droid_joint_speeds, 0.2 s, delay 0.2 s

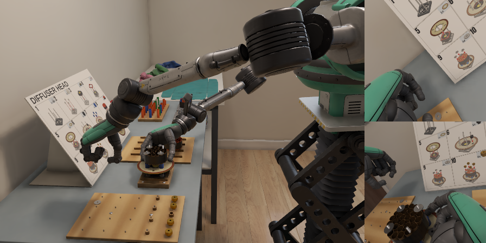R joints 42 25 -67 85 31 -17 85, 528 96 879, 1 86 -51, 100 -1 1, 44, tips 17 6 125, 16 87 126, 6 44 72, -10 41 64, -21 39 58. L joints 98 42 -116 77 70 -39 47, 642 234 926, 1 0 -100, -100 6 -1, 12, tips 17 -28 106, 17 -66 108, 7 -44 74, -10 -40 66, -22 -39 59. Torso joints 311. Base. Camera 372 929 1296, 9 -94 -34, -100 -8 -2

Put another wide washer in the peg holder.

[0.00, 0.00, 0.00, -0.01, 0.00, 0.01, 0.00, 0.54, 0.000, 0.000, 0.000, 0.000, 0.000, 0.000, 0.000, 0.000, 0.000, 0.000, 0.000, 0.000, 0.000, 0.000, 0.000, 0.08, 0.00, -0.05, 0.54, -0.15, 0.04, 0.05, 0.88, 0.000, 0.000, 0.000, 0.000, 0.000, 0.000, 0.000, 0.000, 0.000, 0.000, 0.000, 0.000, 0.000, 0.000, 0.000, 0.004, 0.000, 0.000, 0.00]
